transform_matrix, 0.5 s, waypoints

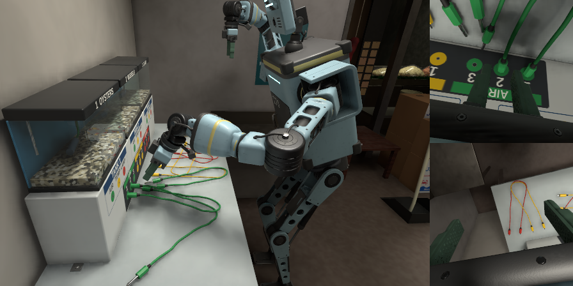R 295 -316 401, 0 0 -100, 0 100 0, 110. L 631 328 91, 56 -2 -83, 5 100 1, 27. Base. Camera 479 1061 545, -8 -90 -42, -100 7 3
right matrix: -1.000 0.000 -0.001 0.295 0.000 1.000 0.002 -0.316 0.001 0.002 -1.000 0.401; gripper: 0.110
left matrix: -0.828 0.047 0.559 0.631 0.044 0.999 -0.018 0.328 -0.559 0.010 -0.829 0.091; gripper: 0.027
base: 0.000 0.000 0.000

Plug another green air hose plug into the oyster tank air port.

right matrix: -1.000 0.000 -0.001 0.295 0.000 1.000 0.001 -0.316 0.001 0.001 -1.000 0.401
left matrix: -0.712 0.228 0.664 0.568 0.172 0.974 -0.150 0.318 -0.681 0.007 -0.732 0.095
